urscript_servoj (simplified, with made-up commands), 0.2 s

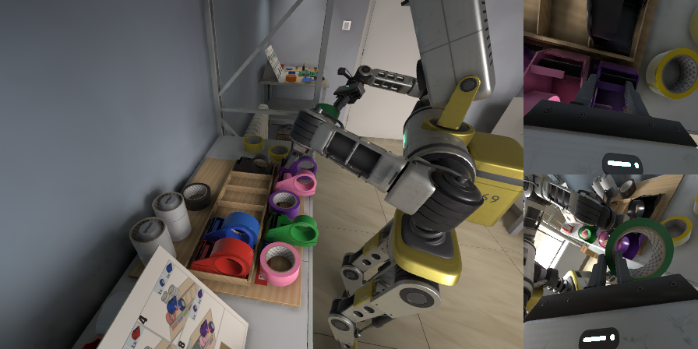R joints 94 101 -85 113 149 -69 -42, 347 -303 259, 26 85 -46, 81 -45 -38, 17. L joints 100 -13 -111 73 84 -76 105, 466 -111 76, 37 11 -92, 29 -96 0, 49. Torso joints 449. Base. Camera 202 659 605, 36 -72 -59, -89 -45 1
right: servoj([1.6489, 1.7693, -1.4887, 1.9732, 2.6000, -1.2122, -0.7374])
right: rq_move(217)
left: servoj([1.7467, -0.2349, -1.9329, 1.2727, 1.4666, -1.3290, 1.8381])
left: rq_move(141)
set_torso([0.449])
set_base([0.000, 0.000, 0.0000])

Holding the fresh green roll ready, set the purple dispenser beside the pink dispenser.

right: servoj([1.6493, 1.7704, -1.4885, 1.9742, 2.6010, -1.2112, -0.7392])
right: rq_move(255)
left: servoj([1.7433, -0.2341, -1.9345, 1.2728, 1.4634, -1.3261, 1.8390])
left: rq_move(186)
set_base([0.000, 0.000, 0.0002])
